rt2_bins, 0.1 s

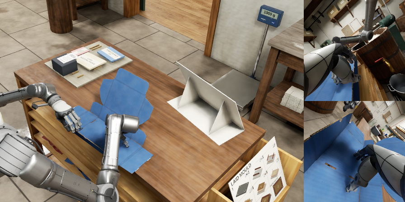R 615 -99 19, 20 2 -98, 5 100 3, 102, tips 9 -7 133, 28 114 134, 8 107 136, -11 113 132. L 447 46 96, 2 -53 -85, -4 85 -53, 49, tips 13 -19 134, 25 -84 135, 7 -84 136, -11 -84 131. Base. Camera -127 -976 1189, 58 52 -63, 69 -72 5

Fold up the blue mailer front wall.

0 124 140 130 124 142 133 4 128 126 128 127 126 129 127 131 128 128 128 128 130 138 134 124 137 144 89 128 131 128 128 125 128 128 125 128 128 125 128 128 128 128
